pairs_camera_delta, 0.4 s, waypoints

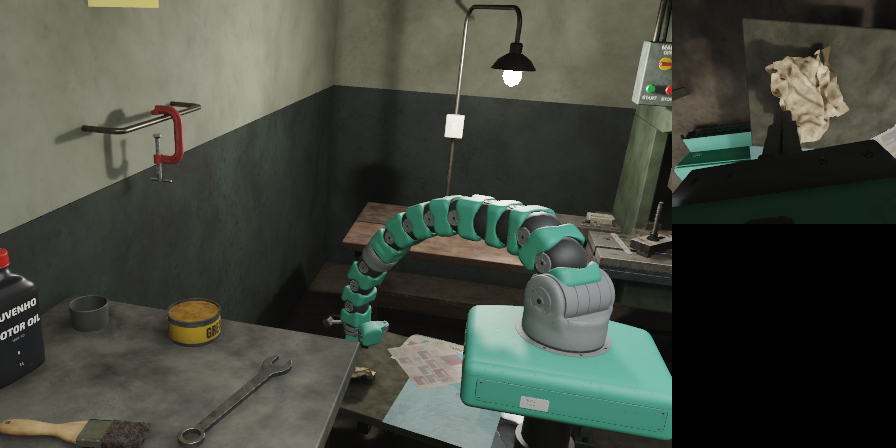R 48 428 1848, -5 94 33, 14 -32 94, 1. Camera 1526, 5 -94 -33

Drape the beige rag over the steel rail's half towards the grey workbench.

position x=+2 y=-37 z=-12 rotation rx=-0.1 ry=+0.0 rz=+0.0 grip=-1
